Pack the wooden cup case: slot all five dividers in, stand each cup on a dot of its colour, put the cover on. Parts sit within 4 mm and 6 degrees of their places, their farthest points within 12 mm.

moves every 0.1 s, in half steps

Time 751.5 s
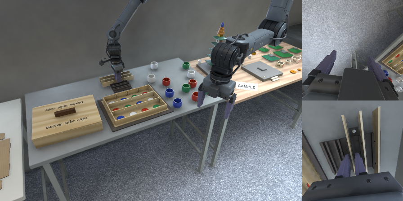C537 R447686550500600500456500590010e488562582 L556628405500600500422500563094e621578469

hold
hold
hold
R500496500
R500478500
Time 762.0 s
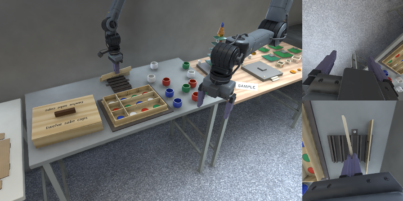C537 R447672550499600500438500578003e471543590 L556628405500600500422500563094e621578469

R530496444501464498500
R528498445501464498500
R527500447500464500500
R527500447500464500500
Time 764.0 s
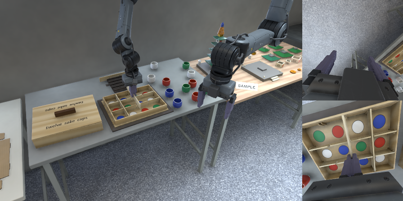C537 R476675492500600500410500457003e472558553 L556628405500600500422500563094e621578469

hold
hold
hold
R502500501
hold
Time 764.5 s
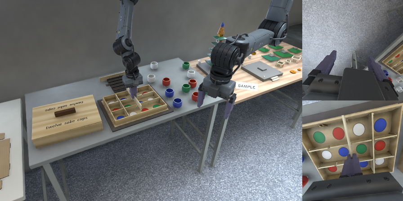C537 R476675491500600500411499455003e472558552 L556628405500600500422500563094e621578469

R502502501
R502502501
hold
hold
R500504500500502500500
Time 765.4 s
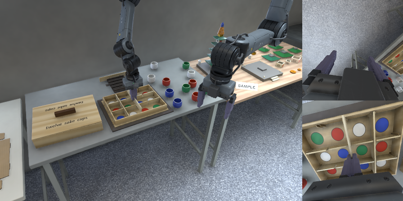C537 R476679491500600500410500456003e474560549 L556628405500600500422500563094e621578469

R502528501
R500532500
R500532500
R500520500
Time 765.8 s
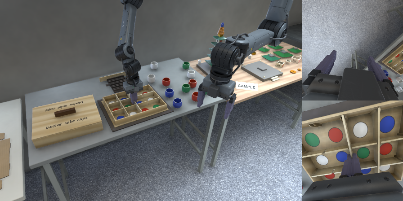C537 R476685491500600500410500456003e477562546 L556628405500600500422500563094e621578469

R502508501
hold
hold
R502506501502502501519
hold
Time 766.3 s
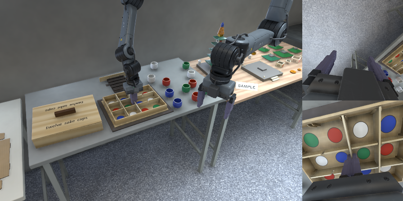C537 R476685491500600500410500456003e477562545 L556628405500600500422500563094e621578469

hold
R502506501500500500500
hold
hold
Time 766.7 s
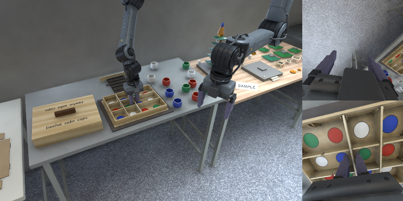C537 R477686491500600500410500456022e477562545 L556628405500600500422500563094e621578469

R498488499
R498470499
R492458512500508500500
R483456533500522500500
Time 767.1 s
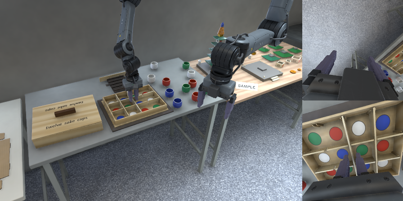C537 R476679493500600500408500461022e474560549 L556628405500600500422500563094e621578469

R475466551500534500500
R471482560500538500500
R470494562501538498500
R468500564501538498500
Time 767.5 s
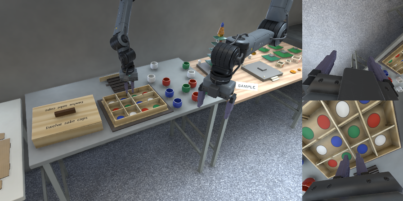C537 R469676506500600500401500488022e471556562 L556628405500600500422500563094e621578469

R466500563500538500500e503488551
R468500564500538500500
R470500564500538500500
R468500564499538502500
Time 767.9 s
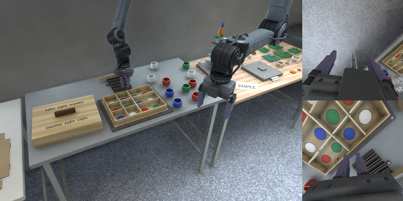C537 R462675520500600500402500518022e471553573 L556628405500600500422500563094e621578469

R468500564500538500500
R468502564500538500500
R466500563500538500500
R468500564500538500500
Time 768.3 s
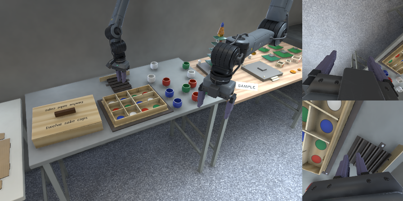C537 R455676535500600500411500545022e471549581 L556628405500600500422500563094e621578469

R468500564500538500500
R468500562500538500500
R468500564500538500500
R467500566500538500500
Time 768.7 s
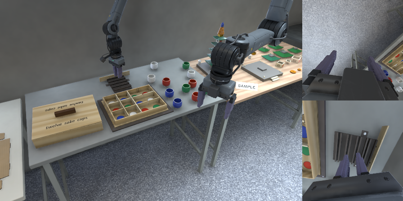C537 R448676549500600500428500569022e471546586 L556628405500600500422500563094e621578469

R468502564500538500500
R468502562500538500500
R471508558500536500500
R475518551500530500500
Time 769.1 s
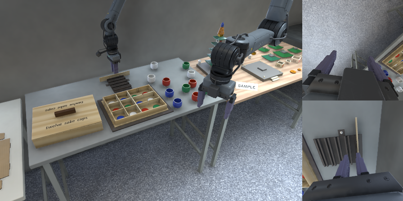C537 R441677562501600500450500587022e472545590 L556628405500600500422500563094e621578469

R485520533500520500500
R494510513
hold
hold
hold
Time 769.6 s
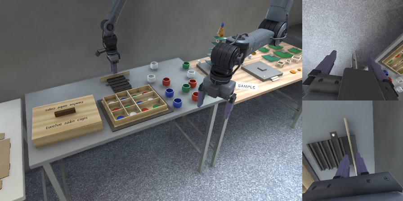C537 R440679565501600500455500590022e473546589 L556628405500600500422500563094e621578469

hold
hold
R498500499
hold
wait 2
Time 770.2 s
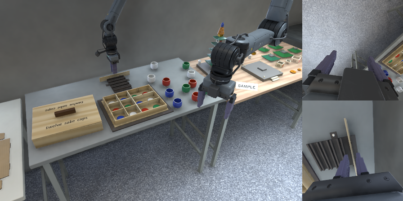C537 R440679565501600500455500589022e473546588 L556628405500600500422500563094e621578469

R500514500
R501528498
R503534497
R501532498
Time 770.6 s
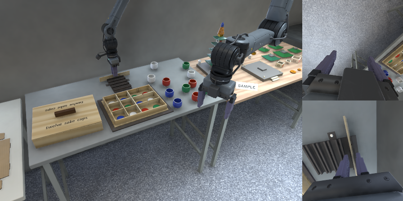C537 R440685565501600500455500589022e475551584 L556628405500600500422500563094e621578469

R498520501
hold
hold
hold
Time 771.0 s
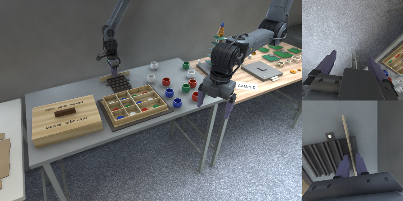C537 R440686565501600500455500589022e475553581 L556628405500600500422500563094e621578469

R501500498499500502478
hold
hold
R500500500
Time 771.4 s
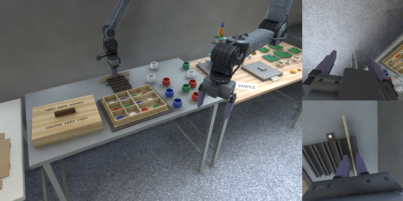C537 R440686565500600500455500589016e475553582 L556628405500600500422500563094e621578469

hold
hold
R500496500
R500480500
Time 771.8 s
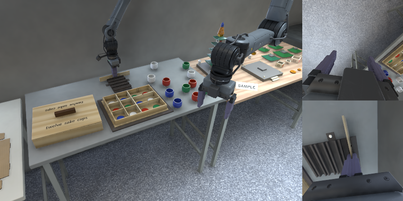C537 R440686565500600500455500589003e475552582 L556628405500600500422500563094e621578469

R500458500
R507442491502490501500
R516438480500478500500e485450548
R531456463501470498500
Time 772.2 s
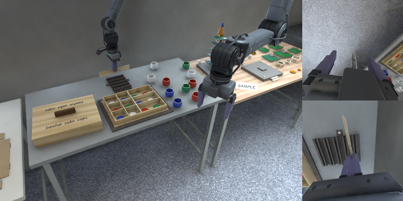C537 R442673562499600500446499584003e472543592 L556628405500600500422500563094e621578469

R541478451501466498500
R545492444500464500500
R544500446500464500500
R542502445498464499500
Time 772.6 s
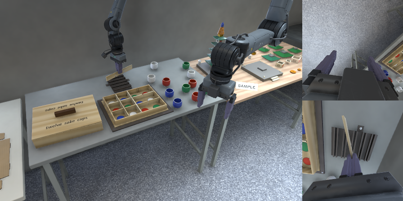C537 R452672550500600500425499566003e471542592 L556628405500600500422500563094e621578469

R542500445498464499500
R542500447500464500500
R544500448501464498500
R544500446500464500500
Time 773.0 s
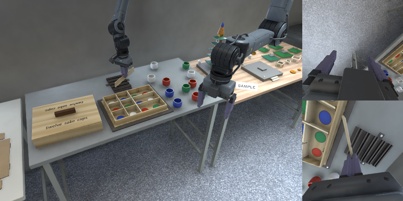C537 R461672538500600500410500543003e471545588 L556628405500600500422500563094e621578469

R544500448500466500500
R544500446500466500500
R542500445500464500500
R544500446500464500500
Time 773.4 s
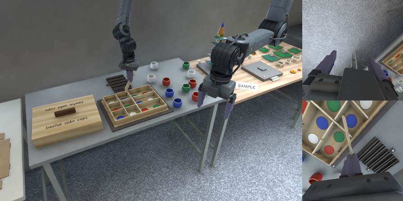C537 R471672526500600500401500517003e471549582 L556628405500600500422500563094e621578469

R544500448500464500500
R544500446500464500500
R542500445500464500500
R544500446500464500500
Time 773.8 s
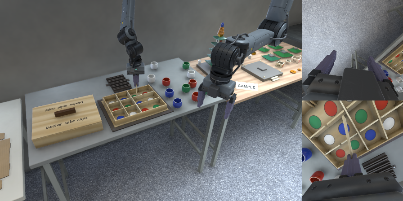C537 R480672514500600500401500489003e472553575 L556628405500600500422500563094e621578469

R544500448500464500500e513524462
R544502448500464500500
R542506447500466500500
R536514454500470500500
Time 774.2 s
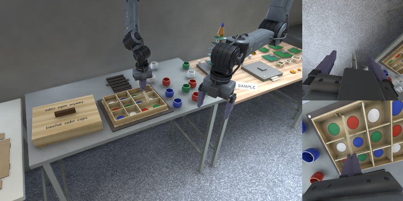C537 R489673502500600499407499463003e475558566 L556628405500600500422500563094e621578469

R526520466500478500500
R515516483500488500500
hold
hold
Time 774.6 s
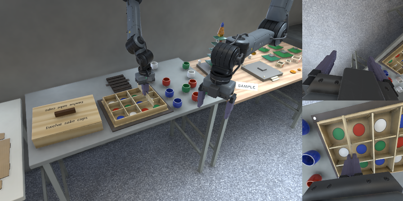C537 R492675499500600500410499456003e476561560 L556628405500600500422500563094e621578469

R500498500500500500500
R501500498
R500504500
R500510500
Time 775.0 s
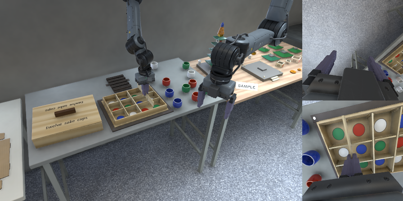C537 R492676499500600500410499456003e476561560 L556628405500600500422500563094e621578469

R500516500
R500524500
R499528502
R499530502
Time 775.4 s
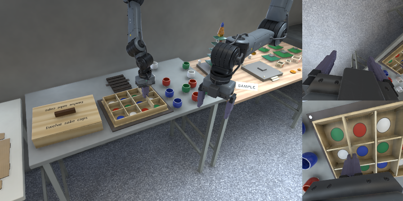C537 R492681499500600500410500456003e478562558 L556628405500600500422500563094e621578469

R500534500502500501500
R500532500
R499520502
hold
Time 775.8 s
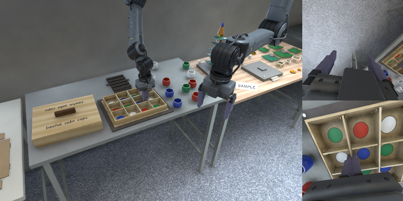C537 R492685499500600500410500456003e480564555 L556628405500600500422500563094e621578469

hold
R499506502502500501540
R499506502502500501540
R499506502500500500540
R499506502499500502540
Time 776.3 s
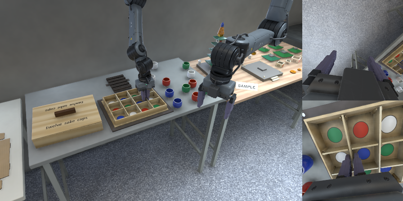C537 R492686499500600500410500456020e480564555 L556628405500600500422500563094e621578469

R500502500501500502540
R501498498502500501539
hold
hold
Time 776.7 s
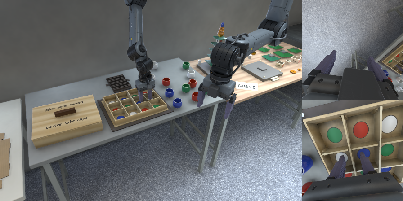C537 R492686499500600500410500456051e480564555 L556628405500600500422500563094e621578469

hold
R500500500
R500496500
R500480500
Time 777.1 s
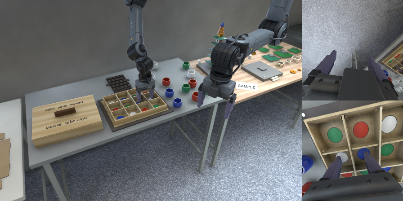C537 R492685499500600500410500456066e480564555 L556628405500600500422500563094e621578469

R502462499500502500500
R519450497500510500500
R546446492500518500500e506502531
R575464485500526500500
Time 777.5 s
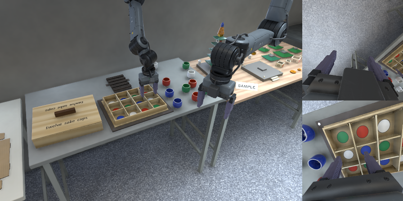C537 R499674498500600500407500464066e479563560 L556628405500600500422500563094e621578469

R593486480500532500500
R602498477500534500500
R603500479500532500500
R603502481500532500500
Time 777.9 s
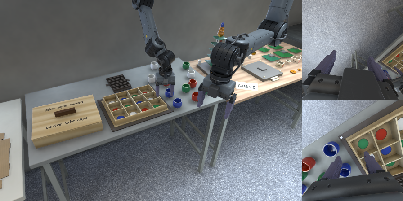C537 R521674493500600500401500489066e489569559 L556628405500600500422500563094e621578469

R597502481500532500500
R577506484500526500500e553520490
R555510488500518500500e540514490
R528508495
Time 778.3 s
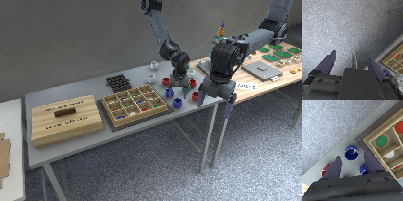C537 R536675489500600501400500506066e500573556 L556628405500600500422500563094e621578469

hold
R498500499
hold
R501502498
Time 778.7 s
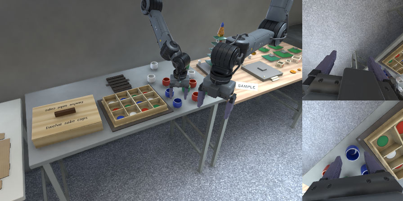C537 R536675489500600500400500506066e501574556 L556628405500600500422500563094e621578469

R500516500
R498530499
R498534499
R498530499
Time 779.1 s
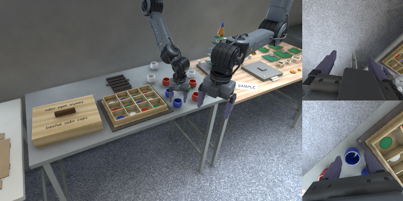C537 R536681489500600500400500506066e501574553 L556628405500600500422500563094e621578469

R500518500
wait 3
R500500500500500500460
R500500500500500500460
R500500500500500500460
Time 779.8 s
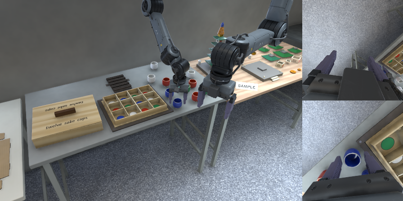C537 R536683489500600500400500506066e502574552 L556628405500600500422500563094e621578469

hold
R500500500500500500460
R499500502500500500460
R500500500500500500490
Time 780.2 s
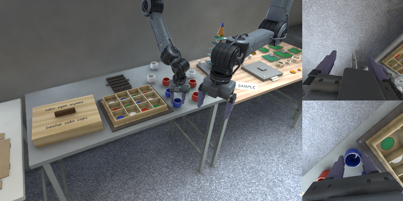C537 R536683489500600500400500506049e502574552 L556628405500600500422500563094e621578469

R500500500500500500490
R500488500500500500490
R500468500
R498446499
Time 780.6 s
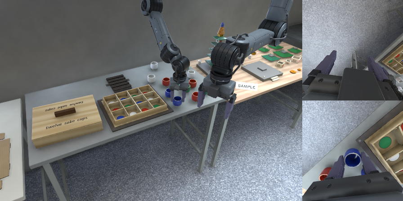C537 R536678489500600500400500506049e501574553 L556628405500600500422500563094e621578469

R497428497500502500500e496496538
R474430491500504500500e501496535
R441452481500506500500e497498518
R413476470500508500500e494498500
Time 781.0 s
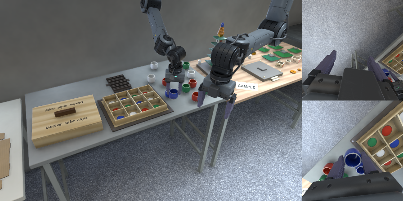C537 R527666486500600500400500510049e500573560 L556628405500600500422500563094e621578469

R406490465500510500500
R408498466500510500500
R405500467500510500500
R405500467500508500500
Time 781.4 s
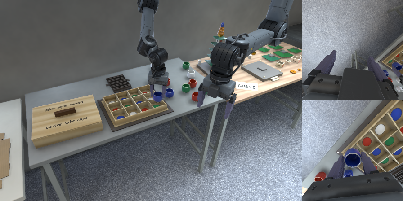C537 R506665479500600500401500517049e496572556 L556628405500600500422500563094e621578469

R407500468500508500500
R405498467500510500500e479492463
R405498467499510502500e480492461
R407500468499508502500
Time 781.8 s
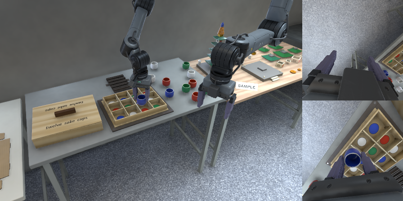C537 R485665472500600500403500524049e491570548 L556628405500600500422500563094e621578469

R406500465500508500500
R406502465500510500500
R409506468500510500500
R426518475500508500500
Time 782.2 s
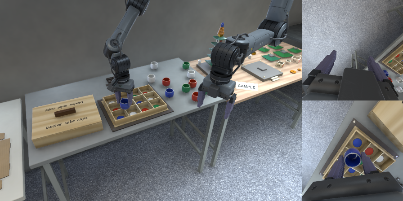C537 R465666465501600500405501530049e484566535 L556628405500600500422500563094e621578469

R453530483
R477528492499502502500
R492514498
hold
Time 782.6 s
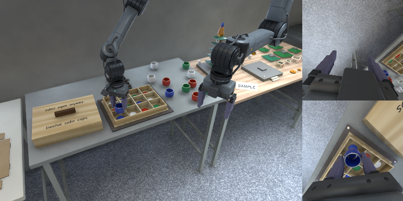C537 R460671464500600500405500532049e483563527 L556628405500600500422500563094e621578469

hold
hold
R500528500
R498554499
R501546498
